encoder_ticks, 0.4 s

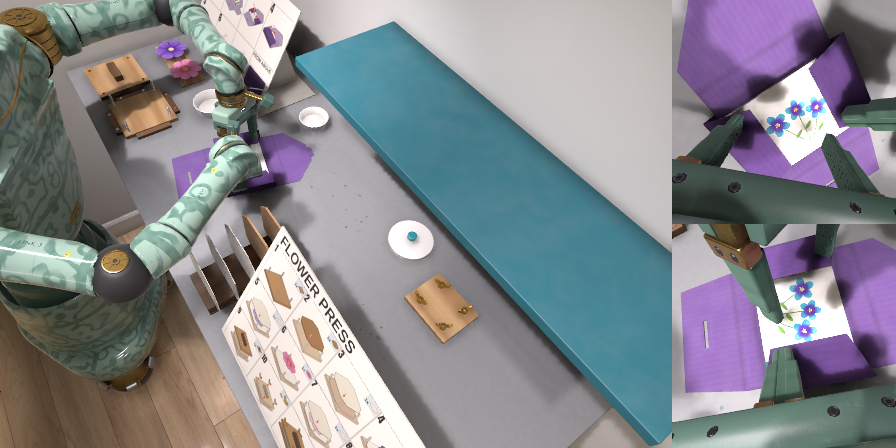R joints 98 13 -88 79 -98 78 -70, 536 68 35, -16 49 -86, 95 32 1, 0. L joints 99 43 -83 104 -122 98 3, 544 158 47, 6 -19 -98, -45 -88 14, 90. Torso joints 188. Base. Camera 729 -615 870, 4 55 -83, 100 -1 5
3160,2200,1049,2949,936,2939,1253,0,3173,2538,1099,3228,660,3166,2087,90,188,0,0,2048

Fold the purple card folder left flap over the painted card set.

3156,2197,1045,2945,933,2938,1252,0,3163,2465,1129,3124,619,3224,2412,100,188,0,0,2048
